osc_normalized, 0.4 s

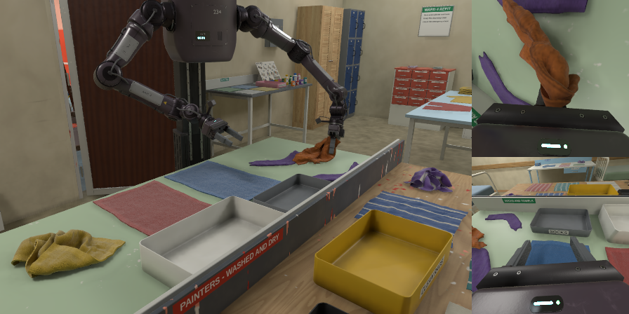R 386 -22 186, 75 51 -42, 56 -83 0, 80. L 343 535 41, 25 -34 -90, -53 73 -43, 8. Base. Camera 1564 -671 562, -83 46 -31, 49 87 0

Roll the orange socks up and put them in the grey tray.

[0.000, 0.000, 0.000, 0.000, 0.000, 0.000, -0.45, 0.019, 0.111, -0.003, 0.009, 0.017, -0.001, 0.90, 0.000, 0.000, 0.000]
